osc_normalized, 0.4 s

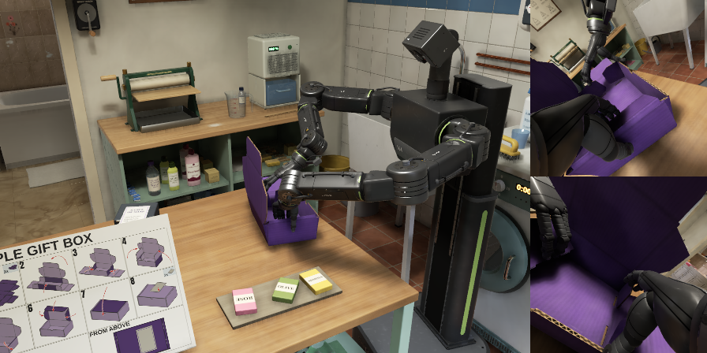R 528 -96 66, 13 15 -98, 99 -7 12, 81, tips 9 -29 91, 18 103 95, 3 105 95, -11 102 95, -24 99 77. L 559 93 61, -7 0 -100, 0 100 0, 54, tips 12 -17 105, 18 -83 105, 3 -85 105, -10 -81 102, -23 -80 90. Base. Camera 922 1257 765, -22 -89 -41, -97 25 -3

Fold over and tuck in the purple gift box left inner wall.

[0.001, -0.003, 0.015, 0.000, 0.000, 0.000, -1.00, 0.003, 0.022, 0.019, 0.000, -0.026, 0.019, 0.000, -0.020, 0.019, -0.001, -0.021, 0.014, 0.001, -0.016, 0.021, 0.000, 0.000, 0.000, 0.000, 0.000, 0.000, 0.07, 0.000, 0.000, 0.000, -0.005, 0.005, -0.006, 0.000, 0.015, -0.001, 0.000, 0.000, 0.000, 0.000, 0.000, 0.000, 0.000, 0.000, 0.000]
